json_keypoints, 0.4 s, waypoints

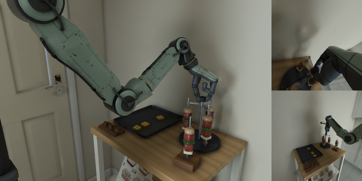R 719 -129 229, 1 0 -100, 66 -75 0, 10, tips 12 35 148, 22 73 150, 9 54 76, -14 52 67. Base. Camera -153 -614 584, 65 69 -32, 73 -69 -1
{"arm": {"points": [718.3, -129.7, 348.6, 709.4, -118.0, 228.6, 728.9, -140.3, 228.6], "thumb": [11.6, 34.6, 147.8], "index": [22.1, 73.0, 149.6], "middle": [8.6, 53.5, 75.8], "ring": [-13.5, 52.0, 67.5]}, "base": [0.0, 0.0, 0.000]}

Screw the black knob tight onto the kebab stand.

{"arm": {"points": [719.2, -127.6, 349.0, 713.3, -119.3, 229.0, 724.9, -135.6, 229.0], "thumb": [32.6, 66.6, 136.8], "index": [26.1, 48.0, 139.6], "middle": [8.5, 53.5, 76.1]}, "base": [0.1, 0.0, 0.000]}
